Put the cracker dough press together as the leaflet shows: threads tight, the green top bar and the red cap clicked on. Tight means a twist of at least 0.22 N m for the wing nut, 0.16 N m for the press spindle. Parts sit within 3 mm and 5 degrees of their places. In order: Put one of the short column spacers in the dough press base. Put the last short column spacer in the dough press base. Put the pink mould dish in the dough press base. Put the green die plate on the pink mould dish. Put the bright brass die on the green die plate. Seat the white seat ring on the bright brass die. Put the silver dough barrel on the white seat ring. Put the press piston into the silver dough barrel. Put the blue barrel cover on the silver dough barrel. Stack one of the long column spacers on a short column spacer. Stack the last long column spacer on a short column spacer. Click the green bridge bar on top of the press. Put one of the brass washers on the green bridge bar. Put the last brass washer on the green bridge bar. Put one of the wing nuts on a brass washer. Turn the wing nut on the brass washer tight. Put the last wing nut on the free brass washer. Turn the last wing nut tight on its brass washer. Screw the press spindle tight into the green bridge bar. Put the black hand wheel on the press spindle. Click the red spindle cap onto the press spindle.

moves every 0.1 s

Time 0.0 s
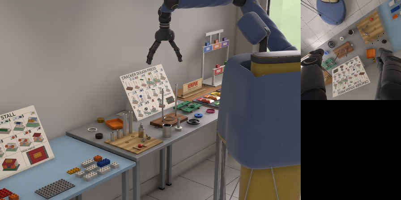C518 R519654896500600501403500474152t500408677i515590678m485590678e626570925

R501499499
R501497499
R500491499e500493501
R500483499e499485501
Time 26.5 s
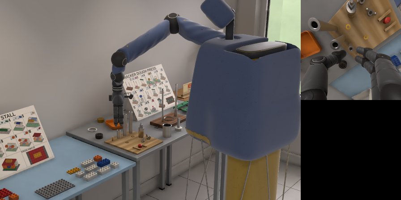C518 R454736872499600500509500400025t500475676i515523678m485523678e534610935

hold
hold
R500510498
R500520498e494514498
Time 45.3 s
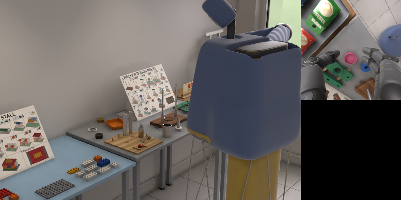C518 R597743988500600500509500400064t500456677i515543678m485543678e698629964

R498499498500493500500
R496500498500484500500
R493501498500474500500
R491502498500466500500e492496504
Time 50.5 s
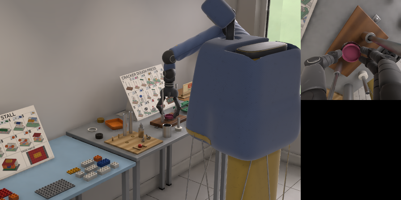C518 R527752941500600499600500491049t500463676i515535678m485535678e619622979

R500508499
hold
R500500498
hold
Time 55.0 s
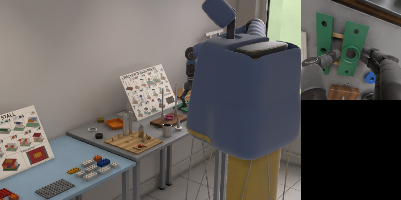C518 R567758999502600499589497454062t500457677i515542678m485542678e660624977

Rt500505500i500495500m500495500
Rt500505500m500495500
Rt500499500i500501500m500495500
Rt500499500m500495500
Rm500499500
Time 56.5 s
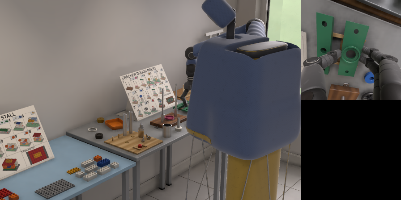C518 R567756999502600499589497454053t500461676i515540678m485535678e660623977

R498466484
R497460472500501500500
R495457461500502500500e507483495
R494458453e503480495
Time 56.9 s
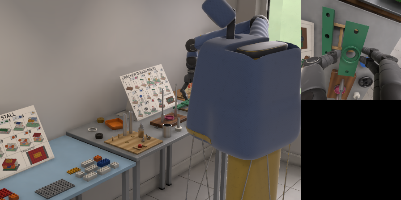C518 R566741988501600500588499453053t500461676i515540678m485535678e665617975

R493458450499501499500
R493457451499502499500
R492457451499502499500
R492458450
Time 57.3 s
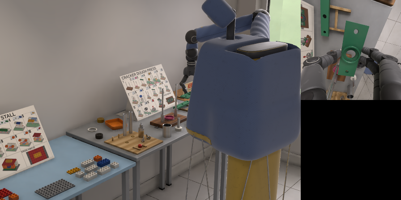C518 R564725970502600500587499451053t500461676i515540678m485535678e665608973

R490459449498501499500e490478497
R486461450498502499500e484476497
R477464453e472475498
R467468458e461473498
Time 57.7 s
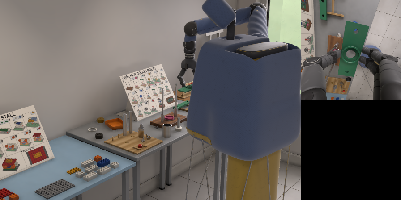C518 R559708948502600500586498449053t500461676i515540678m485535678e657597971

R457474468e452461493
R453480477499501500500e448452485
R461486485e460466487
R473490491e476487494
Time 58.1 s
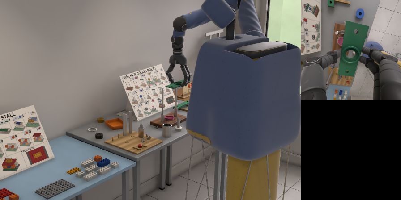C518 R539698935503600500586497448053t500461676i515540678m485535678e636579966

R487494496
hold
hold
R498499499
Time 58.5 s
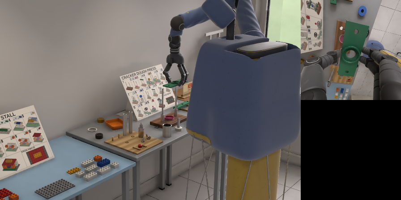C518 R536697935502600499586497448053t500461676i515540678m485535678e633579966

R496499500
R495499502
R496499503
R496500502
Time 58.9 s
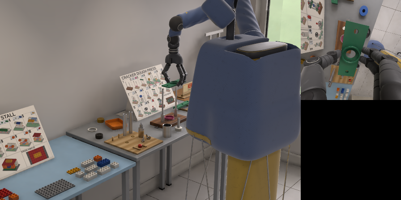C518 R534698936502600498586497448053t500461676i515540678m485535678e632579966

R496500502
R496499502
R496499502
R495499502
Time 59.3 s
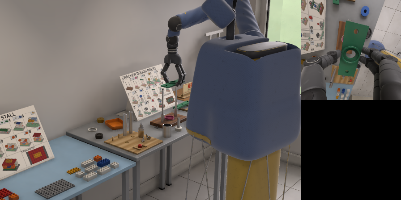C518 R533698937502600498586497449053t500461676i515540678m485535678e630580966

R495500502
R496500502500501499500
R497500502
R496500502
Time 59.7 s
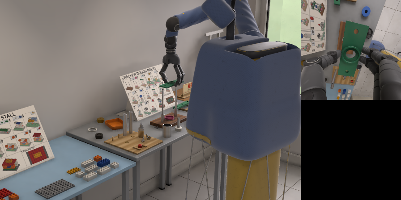C518 R531699939503600498585496448053t500461676i515540678m485535678e628580967

R496500501
R496499501
R497499501
R497500501
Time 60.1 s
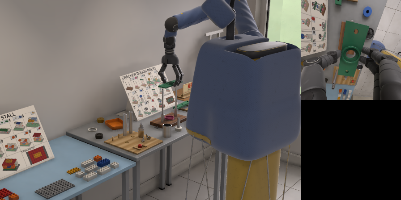C518 R529700940503600498585496448053t500461676i515540678m485535678e627581967

R497500501
R498499501
R498499500
R498500500
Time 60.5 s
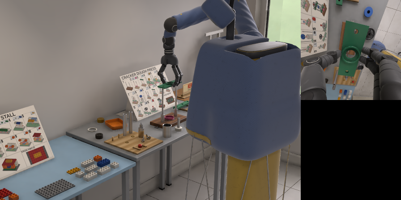C518 R528700941503600498585496448053t500461676i515540678m485535678e626581967

hold
R499500499
R500502498e499501500
R500503498
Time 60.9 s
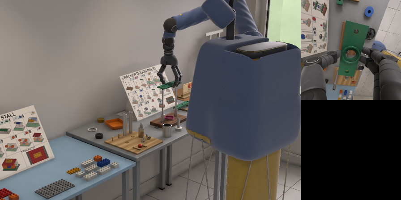C518 R528702941503600498585496448053t500461676i515540678m485535678e625581967

R500502499
R500502499
R500502498
R500502498
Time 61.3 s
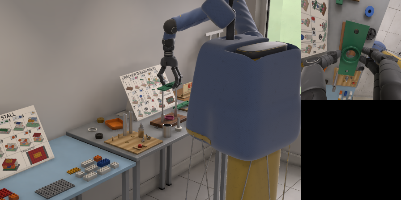C518 R528703941503600498585496448053t500461676i515540678m485535678e625582967

hold
hold
hold
R500507499
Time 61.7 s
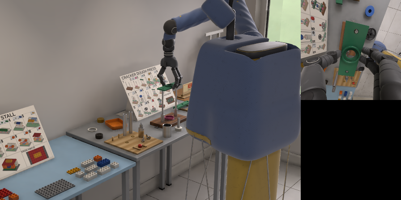C518 R528704941503600498585497448053t500461676i515540678m485535678e625582967

R500517499
R500527499
R500534499e492520508
R501538498e491521508
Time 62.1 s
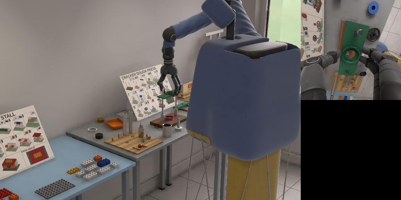C518 R528718941503600498585496448053t500461676i515540678m485535678e621589970

R501537498e492523508
R501537498e493525508
R501536498e493525507
R502532499e494523506
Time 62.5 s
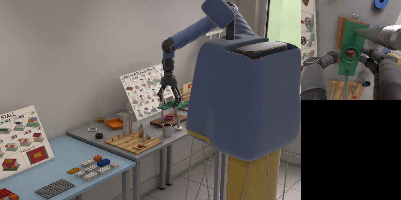C518 R528735941503600498585496448053t500461676i515540678m485535678e617599973

R501526499e495519505
R501517499
R501509499
R501502499501500500500
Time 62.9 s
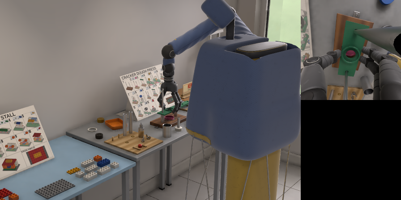C518 R528743941503600498585496448053t500461676i515539678m485535678e615604975

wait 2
R500498499t500507499i500494499m500494499
R500498499500500500500t500501500i500500501m500500501
Rt500499500i500502500m500502500
Rt500498500i500503500m500503500
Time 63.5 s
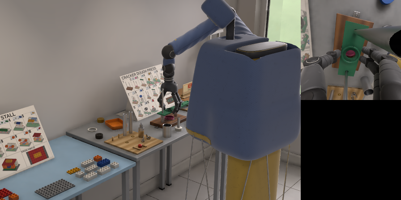C518 R528743941503600498585497447056t500460677i515540679m485536679e615605975

Rt500497499i500504499m500504499
R500496498t500496500i500504500m500504500
R500487498t500497500i500501500m500504500
R499478500t500504500i500495500m500496500
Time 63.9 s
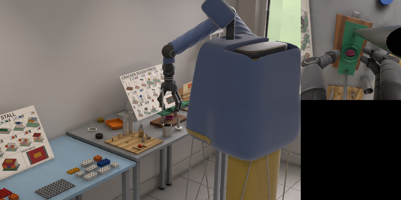C518 R528741941503600498585497447064t500456676i515544678m485540678e616603974

R495474502500501500500t500505500i500495500
R489477506500502500500t500505500i500495500
R475485515500503501500t500504500i500495500e488493496
R461492521499506501500t500502500i500498500m500498500
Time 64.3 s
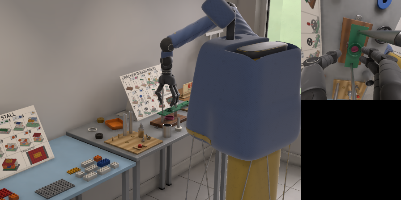C518 R522731945502600498584497445053t500461676i515539678m485536678e615598973

R451496515499510501500t500507499i500495499m500494499
R447497505500513501500t500502500i500498500m500498500
R446498491501515502500t500500501m500501500e456508492
R448500480501516502500t500498500e457509491
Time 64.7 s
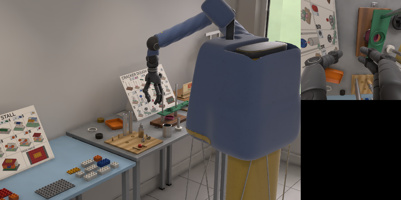C518 R499731948500600496572497430047t500465676i515536678m485533678e597601970

R449500474501517502500e455511489
R450502474501518502500t500499500e456513488
R449503477500518502500
R448504481500518501500
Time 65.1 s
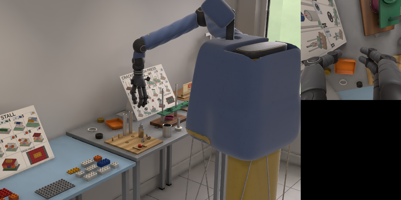C518 R477732937498600497551498414050t500463677i515536678m485535678e577606964

R449506489501519501500
R450508495501520502500
R450510502501521502500e461520482
R450511507501522502500
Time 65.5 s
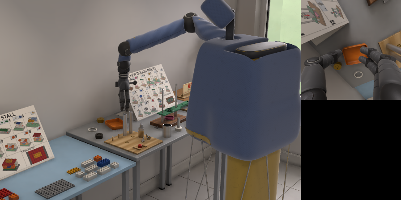C518 R457735935496600497526498403050t500463677i515536678m485535678e559613956

R449511509502522502500
R450512511502521502500
R453511511502520501500
R457510511502519501500
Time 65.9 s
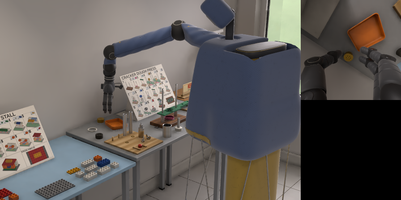C518 R432741940495600499489499401050t500463677i515536678m485535678e541624945

R467507508502514502500
R479504506502509502500
R490501503502505501500
hold
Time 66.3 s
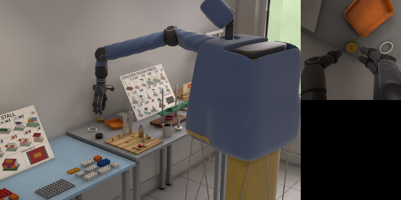C518 R421744943494600501474500404050t500463677i515536678m485535678e532629938

hold
hold
hold
hold
R500499500
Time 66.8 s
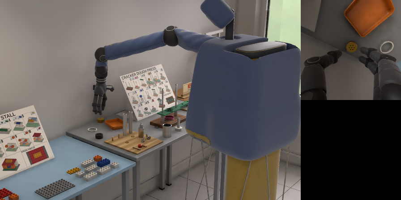C518 R421744943494600502474500403050t500463677i515536678m485535678e532629938

hold
hold
hold
R501508498
R501518497e495511496
